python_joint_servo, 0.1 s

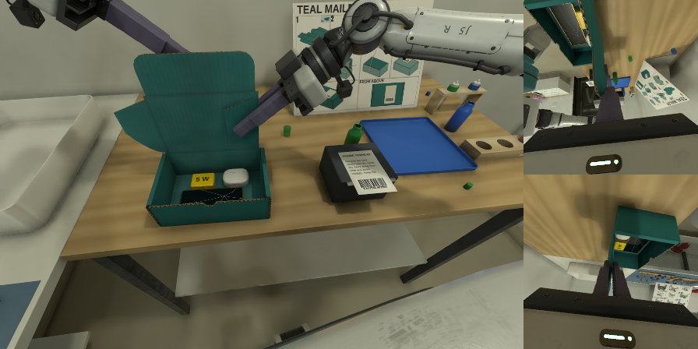R joints 105 55 -101 101 -48 49 -46, 501 -89 138, 15 75 -64, -98 19 0, 9. L joints 100 19 -73 55 -50 87 -57, 540 -13 260, -16 -75 -65, 98 -20 -1, 0. Torso joints 236. Base. Head -17 49. Camera 145 -23 402, 63 -19 -75, -29 -96 0
right.servo_j([1.824, 0.958, -1.766, 1.767, -0.837, 0.863, -0.810])
right.gripper.move(0.009)
left.servo_j([1.740, 0.340, -1.270, 0.956, -0.872, 1.525, -1.003])
left.gripper.move(0.000)
torso.move(0.236)
base.move(0.000, 0.000, 0.000)
head.move(-0.299, 0.851)

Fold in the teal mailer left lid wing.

right.servo_j([1.825, 0.956, -1.770, 1.768, -0.842, 0.862, -0.805])
right.gripper.move(0.005)
left.servo_j([1.752, 0.396, -1.255, 1.059, -0.861, 1.513, -0.949])
